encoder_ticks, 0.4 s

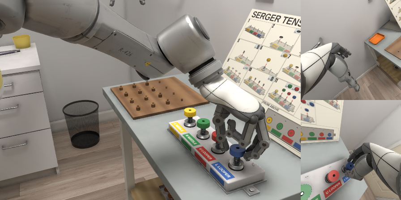R joints 106 81 -121 114 62 -66 109, 651 -451 888, -1 0 -100, 69 -72 0, 30, tips 15 28 134, 26 74 135, 7 75 135, -11 45 64. L joints 62 77 -23 123 79 -98 55, 584 338 1087, 0 0 -100, -100 0 0, 104, tips 9 10 133, 25 -112 135, 6 -113 135, -11 -113 131. Torso joints 571. Base. Camera 381 -900 1222, 20 89 -41, 97 -24 -4
3255,2967,668,3346,2750,1298,3285,30,15,28,134,26,74,135,7,75,135,-11,45,64,2754,2927,1783,3449,2943,935,2673,104,9,10,133,25,-112,135,6,-113,135,-11,-113,131,571,0,0,2048

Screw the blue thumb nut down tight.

3262,3066,635,3322,2830,1669,2680,31,15,27,134,26,74,135,7,74,135,-11,44,71,2755,2926,1782,3448,2942,934,2672,104,9,10,133,25,-112,135,6,-113,135,-11,-113,131,571,0,0,2048
